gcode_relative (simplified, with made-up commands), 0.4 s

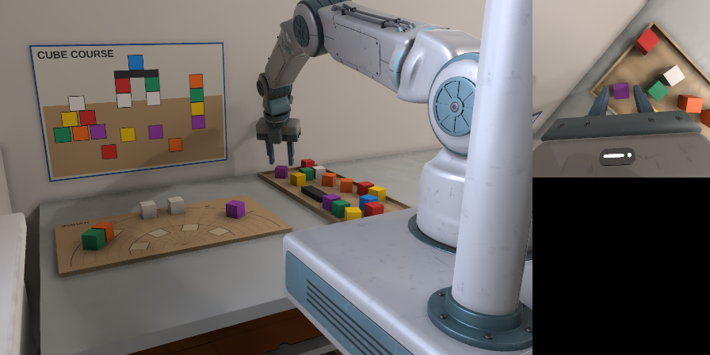R 801 -107 55, 23 -21 -95, -68 -74 0, 44. Base. Camera -318 469 382, 87 -41 -29, -43 -90 -1

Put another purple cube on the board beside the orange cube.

G91 G1 X0.0 Y0.0 Z-21.9
